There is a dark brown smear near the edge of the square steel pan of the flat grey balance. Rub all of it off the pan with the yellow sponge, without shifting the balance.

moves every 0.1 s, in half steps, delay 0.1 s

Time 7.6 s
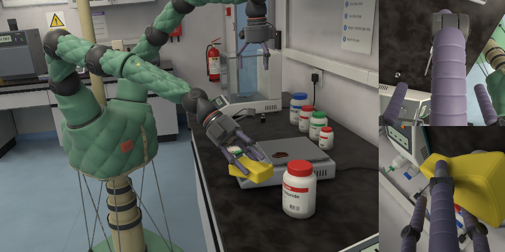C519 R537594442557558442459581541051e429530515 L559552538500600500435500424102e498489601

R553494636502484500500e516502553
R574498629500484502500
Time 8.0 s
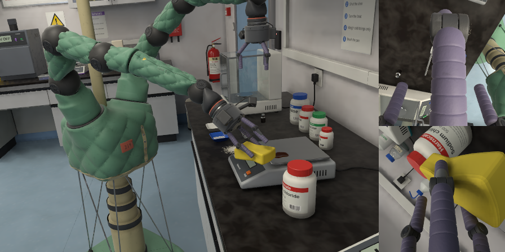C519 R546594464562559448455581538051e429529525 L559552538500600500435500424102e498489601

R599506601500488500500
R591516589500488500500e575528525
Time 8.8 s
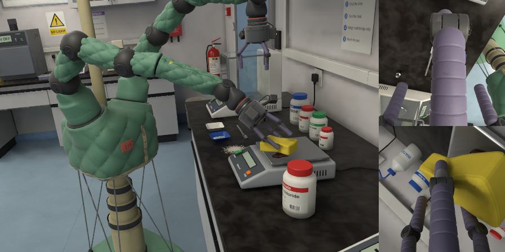C519 R567599484566559453452581534051e445536533 L560552538500600500435500424102e498489601

hold
hold
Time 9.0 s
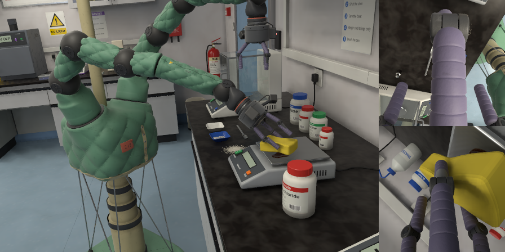C519 R567599485566559453452581534051e445536533 L560552538500600500435500424102e498489601

hold
hold
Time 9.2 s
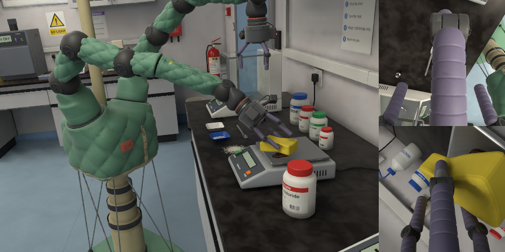C519 R567599485566559453452581534051e445536533 L560552538500600500435500424102e498489601

R496496498
hold
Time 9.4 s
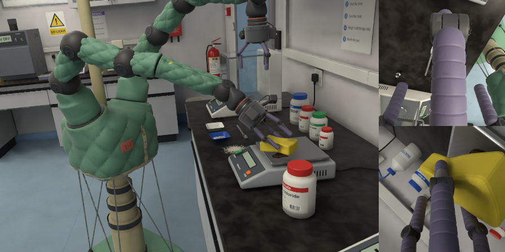C519 R567599485566559453452581534051e445536533 L560552538500600500435500424102e498489601

hold
hold
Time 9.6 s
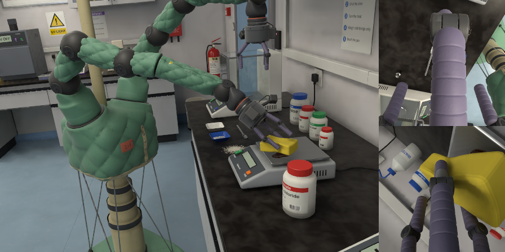C519 R567599484566559453452581534051e445536533 L560552538500600500435500424102e498489601

R496512500
R496528500
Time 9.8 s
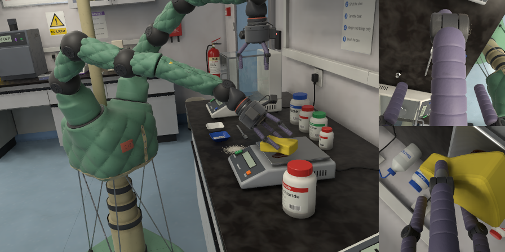C519 R567599484566559453452581534051e445536533 L560552538500600500435500424102e498489601

R496536500
R498532502
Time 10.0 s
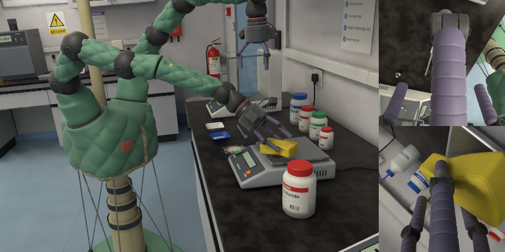C519 R567602484566559453452581534051e446538533 L560552538500600500435500424102e498489601

R504520508
R509514516
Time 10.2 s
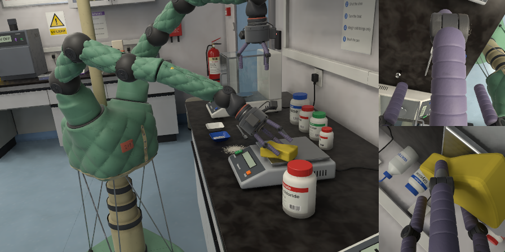C519 R568605484566559453452581534051e446540533 L560552538500600500435500424102e498489601

R519508529e526512509
R529506539e534506511
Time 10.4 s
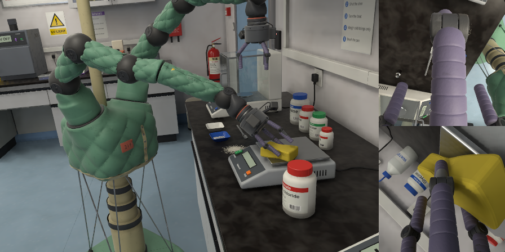C519 R568605485566558453452581534051e447542533 L559552538500600500435500424102e498489601

R531504543
R525504537
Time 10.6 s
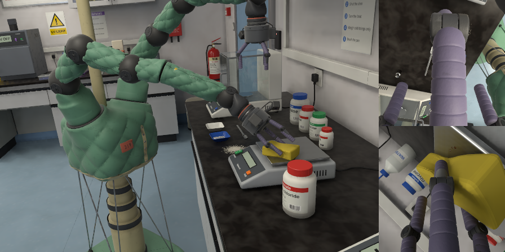C519 R571606488566559453452581534051e449542534 L559552538500600500435500424102e498489601

R507504518
R492504500
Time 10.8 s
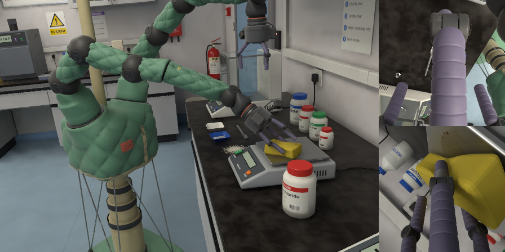C519 R573606490566559453452581534051e451542535 L560552538500600500435500424102e498489601

R475502479
R461502463
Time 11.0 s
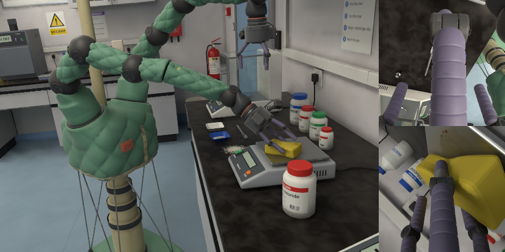C519 R573606490566558453452581534051e451542536 L560552538500600500435500424102e498489601

R450502450
R444504444
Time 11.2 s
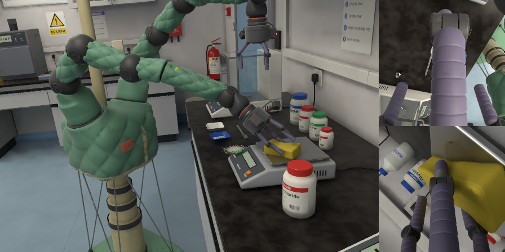C519 R570606487566558453452581534051e449541534 L560552538500600500435500424102e498489601

R450502450
R461502463 L496496500
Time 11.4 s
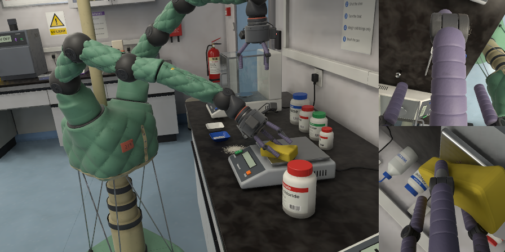C519 R566606483567558453453581534051e446540532 L560552538500600500435500424102e498489601

R481502481
R496502500
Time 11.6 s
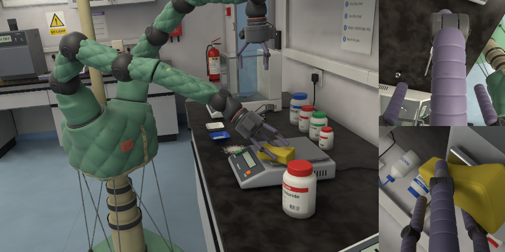C519 R564606480567558454453581534051e444539530 L559552538500600500435500424102e498489601

R513502518
R525502535 L496498500
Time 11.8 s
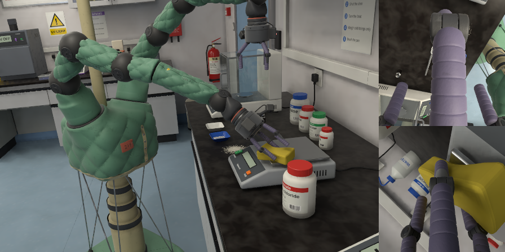C519 R564606480567558453453581534051e444539530 L560552538500600500435500424102e498489601

R538502549
R550502564e545518528
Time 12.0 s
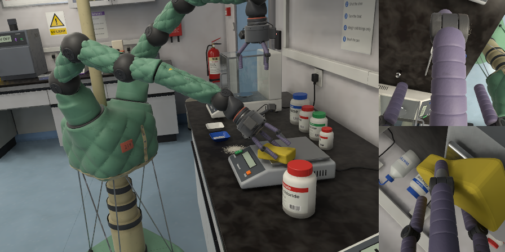C519 R566606482566558453452581534051e445540531 L559552538500600500435500424102e498489601

R556502570 L498496500
R556502572
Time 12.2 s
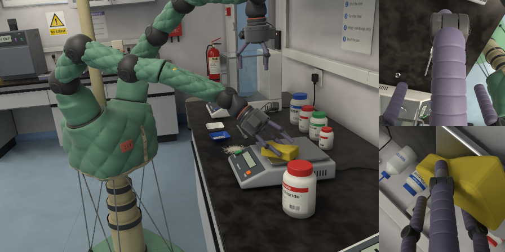C519 R570606487566559453452581534051e448541533 L559552538500600500435500424102e498489601

R552502568
R546502562
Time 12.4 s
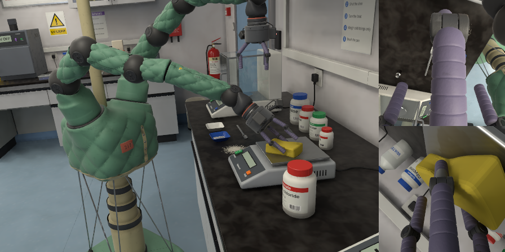C519 R575606492566559453452581534051e452542536 L560552538500600500435500424102e498489601

R534502547
R521498535
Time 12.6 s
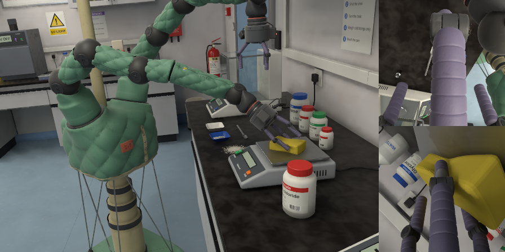C519 R579606497566559453452581534051e455544539 L560552538500600500435500424102e498489601

R503480516
R490460502
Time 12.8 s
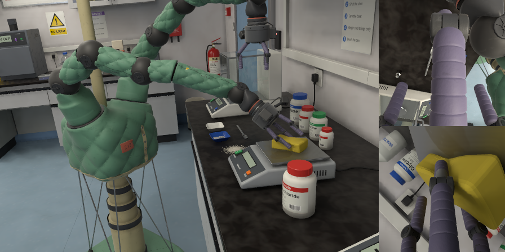C519 R581606499566559453452581534051e457545541 L560552538500600500435500424102e498489601

R474444487 L496498502
R465440477500502500500
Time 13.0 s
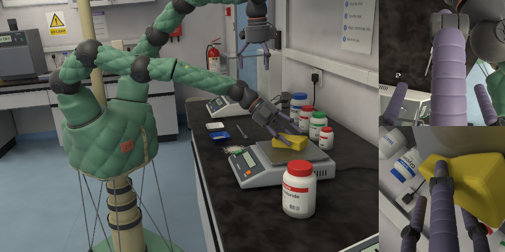C519 R580603499566559453452581534051e457544541 L560552538500600500435500424102e498489601

R469456481
R480474489 L496496500
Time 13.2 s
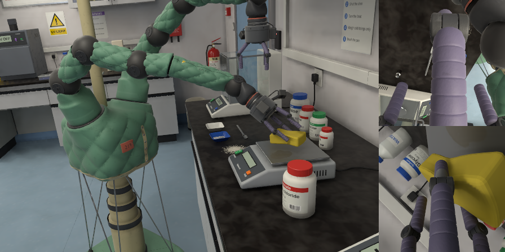C519 R578598497566558453452581534051e454539540 L560552538500600500435500424102e498489601

R490490498502502500500
hold
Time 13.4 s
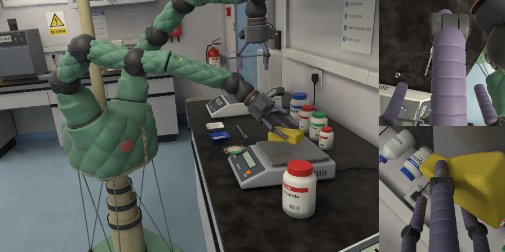C519 R576596497566559452452581534051e453537539 L559552538500600500435500424102e498489601

R496496500
hold
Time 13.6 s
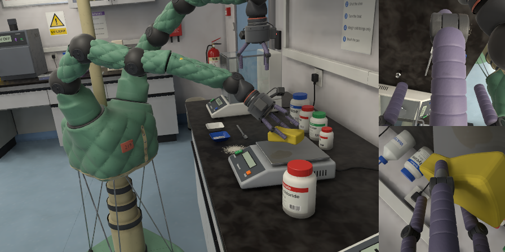C519 R576596497565559452452581535051e453537539 L560552538500600500435500424102e498489601

R486490492
R467482477500502500500
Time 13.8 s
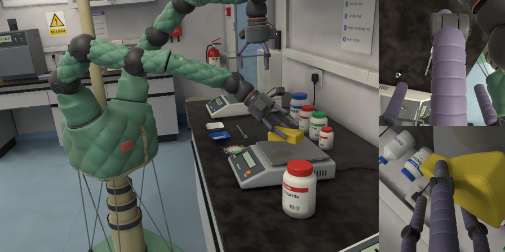C519 R576596496565559452452581535051e452537539 L560552538500600500435500424102e498489601

R441478456500504500500
R416480437500506500500e445462466
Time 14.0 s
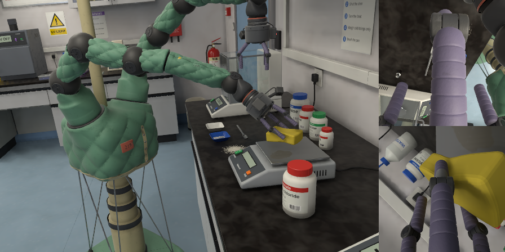C519 R574595494565559452453581535051e451536538 L560552538500600500435500424102e498489601

R401488423500508500500e435466462
R393494414500510500500
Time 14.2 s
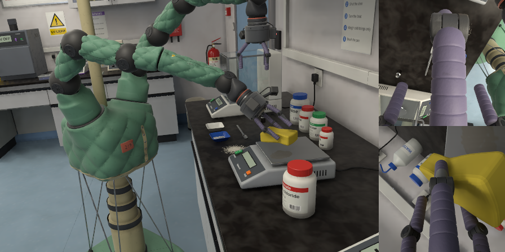C519 R567594489564559451453581536051e447532536 L560552538500600500435500424102e498489601

R395496408500510500500
R397498404500512500500e435494468
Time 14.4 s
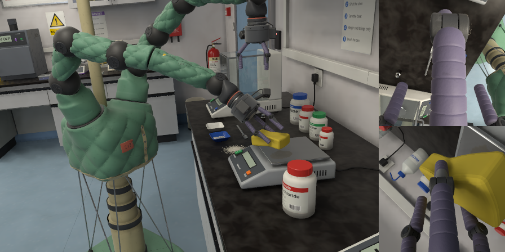C519 R558594482563559449454581537051e440529533 L560552538500600500435500424102e498489601

R403498399500512500500
R407498395500512500500
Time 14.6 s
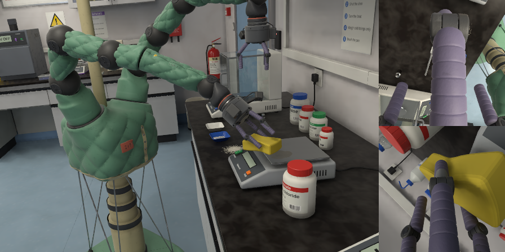C519 R550594474562559447456581538051e434528530 L560552538500600500435500424102e498489601

R416498389500512502500
R426498383500512502500
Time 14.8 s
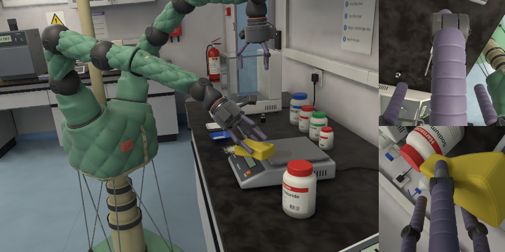C519 R543594465560558445457581540051e429528527 L560552538500600500435500424102e498489601

R446500378500510500500
R472504371500510500500
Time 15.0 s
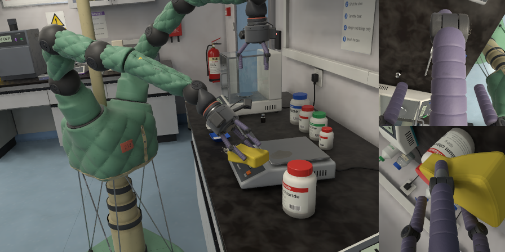C519 R537594456558559444458581541051e426527524 L560552538500600500435500424102e498489601

R498518372500510500500
R516536376500510500500
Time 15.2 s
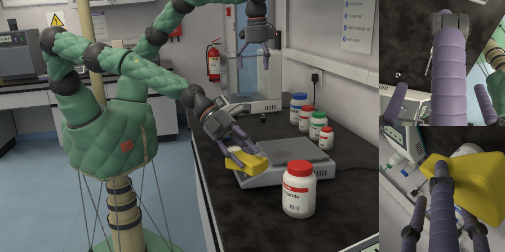C519 R535594445556559442459581542051e426528519 L559552538500600500435500424102e498489601

R526560393498508500500
R527582411498508500500
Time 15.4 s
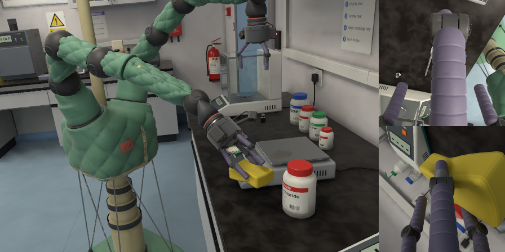C519 R537598434554559441460580544051e430531514 L560552538500600500435500424102e498489601

R522600437498508500500e557604464
R515610458
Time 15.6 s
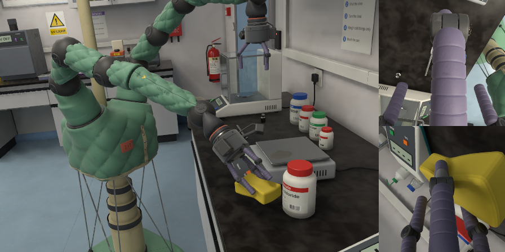C519 R539605426553559439461580545051e435539509 L560552538500600500435500424102e498489601

R509602476498504498500
R504584488
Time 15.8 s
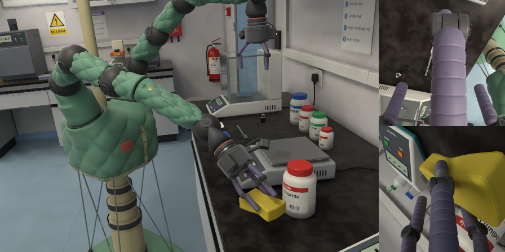C519 R541615423552560439461580545051e439546507 L560552538500600500435500424102e498489601

R502554496
R500528500
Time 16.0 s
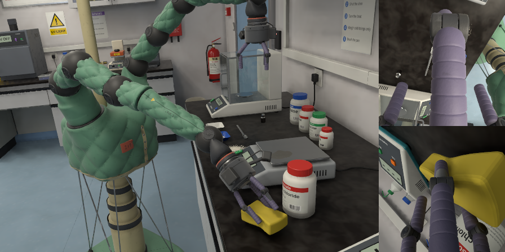C519 R541622422552559438462581545051e441554506 L560552538500600500435500424102e498489601

hold
R498500504500500500500
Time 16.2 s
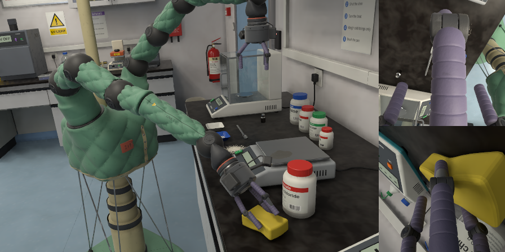C519 R541624421552559438462581545051e442558507 L560552538500600500435500424102e498489601

hold
hold
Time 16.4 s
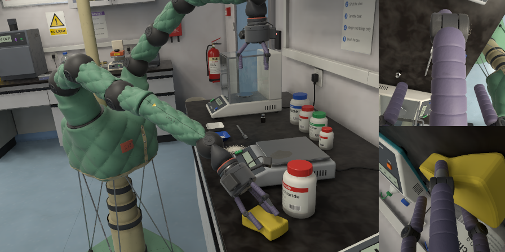C519 R542624421552559438462581545051e442558507 L560552538500600500435500424102e498489601

R498496504500500500540
R498494502500500500540
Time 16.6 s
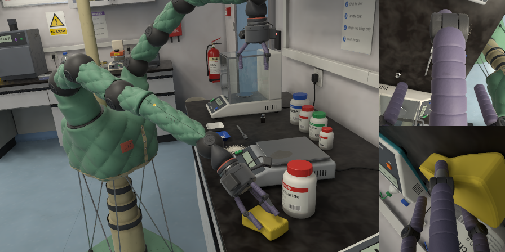C519 R542624422552559438462581545051e442558507 L560552538500600500435500424102e498489601

R498492502500500500540
R496492502500500500540
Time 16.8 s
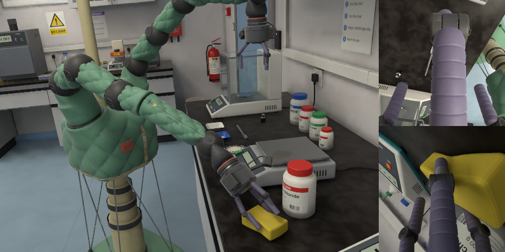C519 R542624422552559438462581545063e442558507 L560552538500600500435500424102e498489601

R496490502500500500531
R496488502
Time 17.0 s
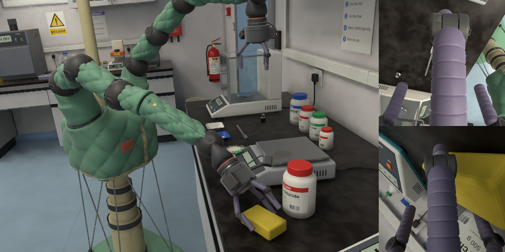C519 R542624422552559438462581545091e442558507 L560552538500600500435500424102e498489601

R496476504
R494458506
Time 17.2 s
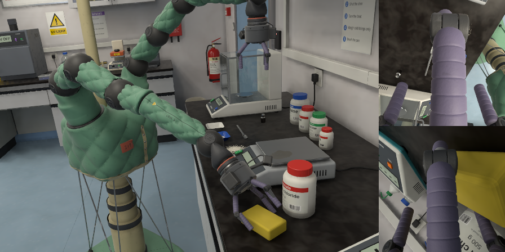C519 R542623422552559438462581545099e442557507 L560552538500600500435500424102e498489601

R490428512
R483404517
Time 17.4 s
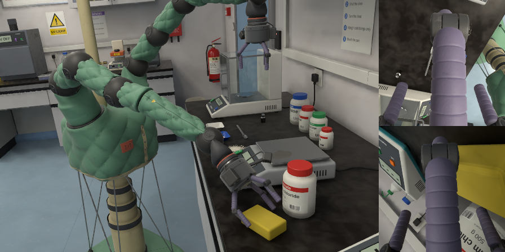C519 R541620422552559438462581545102e442555507 L560552538500600500435500424102e498489601

R475388527
R469388535e466400511
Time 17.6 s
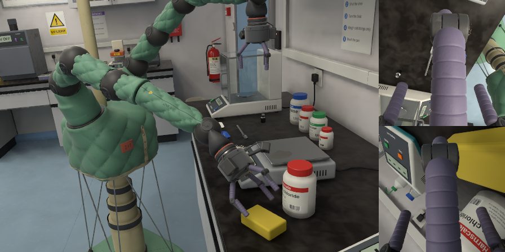C519 R540612423552559438462581545102e440549507 L560552538500600500435500424102e498489601

R469402535e468412511
R473424529e474432509
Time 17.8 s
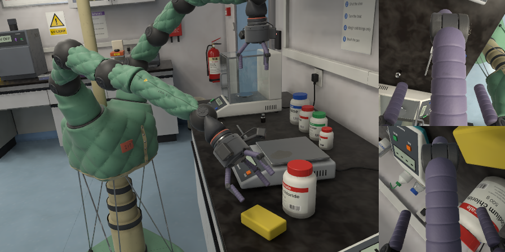C519 R538603426552559438462581545102e437541508 L559552538500600500435500424102e498489601

R483454521
hold
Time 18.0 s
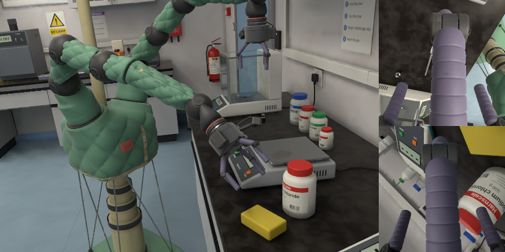C519 R536597428552559438462581545102e433534510 L559552538500600500435500424102e498489601

hold
R496496502
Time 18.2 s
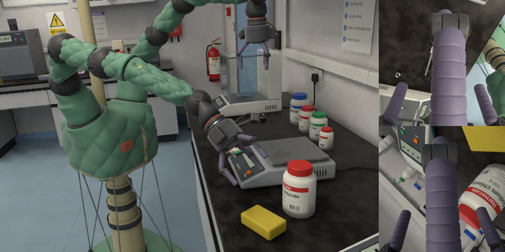C519 R536595429552559438462581545102e432532510 L560552538500600500435500424102e498489601

hold
hold
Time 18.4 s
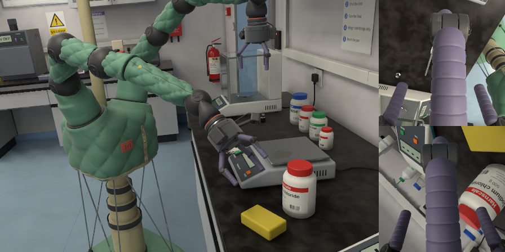C519 R536595429552559438462581545102e432532510 L560552538500600500435500424102e498489601

hold
hold
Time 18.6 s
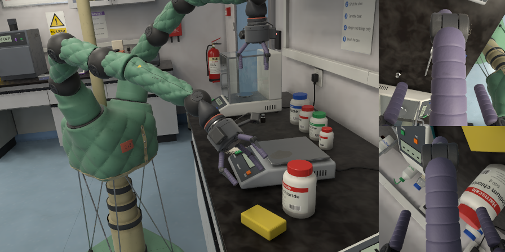C519 R535595429552559438462581545102e432531510 L559552538500600500435500424102e498489601

R498496504
hold
